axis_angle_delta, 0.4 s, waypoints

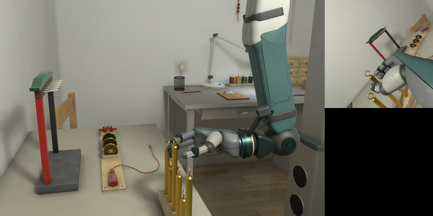R 30 -523 962, 50 -86 -10, -87 -50 -1, 22, tips 15 28 125, 21 65 125, 4 66 125. Base. Camera 634 -695 1217, -95 21 -25, 22 98 0

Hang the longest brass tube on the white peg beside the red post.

position: 0.4 -0.7 0.0; rotation: 0.33 0.19 0.93 0.4; gripper: 2.2; thumb: 0.0 0.0 0.0; index: 0.0 -0.1 0.0; middle: 0.0 -0.1 0.0
base: 0.0 0.0 0.0
